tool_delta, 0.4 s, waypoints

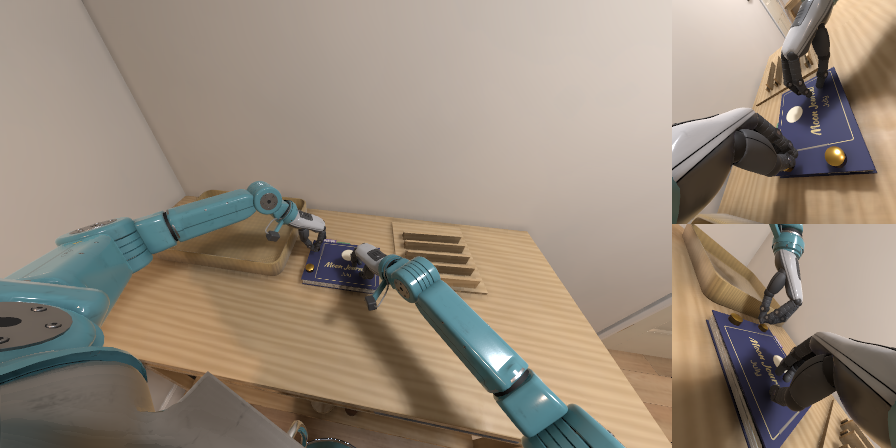R 67 516 385, -14 95 28, -41 -31 85, 17, tips 15 33 123, 21 65 126, 4 65 125. L -67 501 456, 0 100 0, -94 0 -35, 0, tips 15 -44 123, 24 -49 125, 7 -51 125. Base. Head 28 42. Camera 559, 0 67 74, 100 0 0

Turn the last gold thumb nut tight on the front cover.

R498489515503500500533t498468502m500500500 L500499496t501499499i500501500m499501500 B500500500 E499500
